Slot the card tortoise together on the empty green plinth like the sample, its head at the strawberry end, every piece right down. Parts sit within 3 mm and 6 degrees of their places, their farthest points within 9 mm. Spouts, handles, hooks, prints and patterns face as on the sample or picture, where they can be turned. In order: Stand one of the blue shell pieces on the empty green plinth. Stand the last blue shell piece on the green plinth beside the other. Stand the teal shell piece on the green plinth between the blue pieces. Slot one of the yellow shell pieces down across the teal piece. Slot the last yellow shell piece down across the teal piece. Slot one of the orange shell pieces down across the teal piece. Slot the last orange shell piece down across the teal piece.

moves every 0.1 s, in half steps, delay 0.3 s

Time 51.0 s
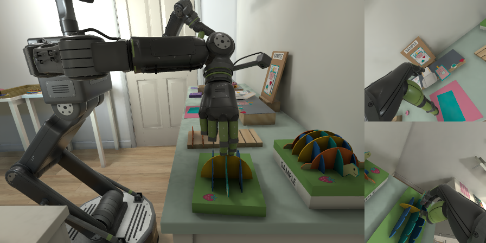C519 R520550354499600501491501400012t515532625i523560625m506559625r490540566l478539560e447500368 L528508502499600500400499506096t515512623i521394624m504394625r487393622l472396602e470498561

R506490550500464500500
R505494548500464500500
R506494550500462500500
R504496551500464500500
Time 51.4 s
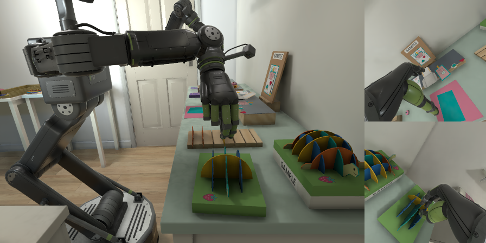C519 R522547365499600500516500401010t515534625i523560625m506559625r490540566l478539560e445499366 L528507503500600500400500506096t515512623i521394624m504394625r487393622l472396602e470498561

R504496551500464500500
R504498551500464500500
R505496548500464500500
R505496548500464500500
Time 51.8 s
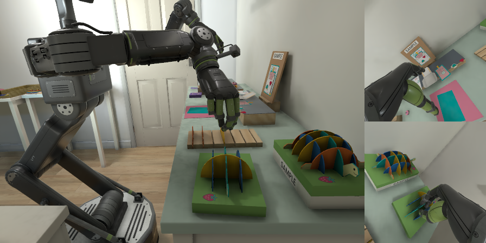C519 R524547376499600500543500410010t515534625i523560625m506559625r490540566l478539560e444499365 L528507503500600500400500506096t515512623i521394624m504394625r487393622l472396602e470498561

R506496550502464499500
R504498551502464499500
R503498549500464500500
R506498550500464500500
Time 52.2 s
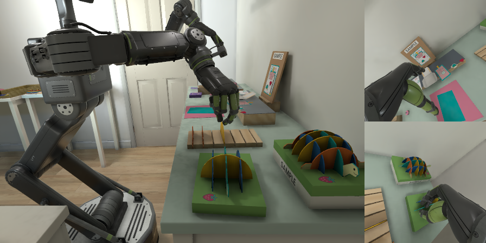C519 R525547386499600500565500424010t515534625i523560625m506559625r490540566l478539560e444499365 L528507503500600500400500506096t515512623i521394624m504394625r487393622l472396602e470498561

R506498550500464500500
R504500551500462500500
R503500549502462499500
R505502548502464499500
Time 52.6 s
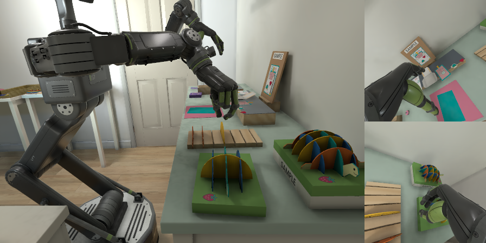C519 R527547397499600499583501445010t515534625i523560625m506559625r490540566l478539560e444499365 L528507503500600500400500506096t515512623i521394624m504394625r487393622l472396602e470498561

R505504548500464500500
R506510550500464500500
R505516548500466500500
R503526545500470500500
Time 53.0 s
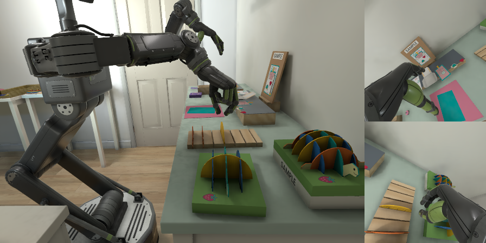C519 R528548407499600499595501470010t515534625i523560625m506559625r490540566l478539560e445500366 L528507503500600500400500506096t515512623i521394624m504394625r487393622l472396602e470498561

R503534539502476499500
R500532524502486499500
R498522510
R497510504
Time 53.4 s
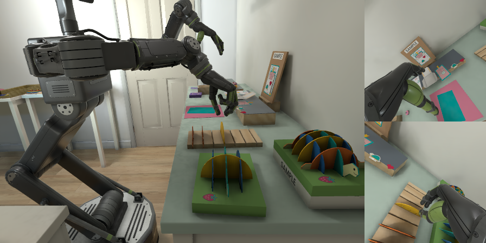C519 R530554417499600499600501492010t515534625i523560625m506559625r490540566l478539560e448503368 L528507503500600500400500506096t515512623i521394624m504394625r487393622l472396602e470498561

hold
hold
hold
hold
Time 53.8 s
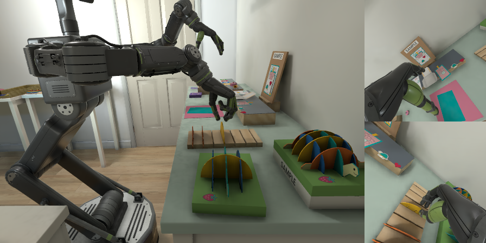C519 R530557418499600500600501494010t515534625i523560625m506559625r490540566l478539560e448504369 L528507503500600500400500506096t515512623i521394624m504394625r487393622l472396602e470498561

R499498498
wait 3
R498504501
R498510501
R498516501
R498520501
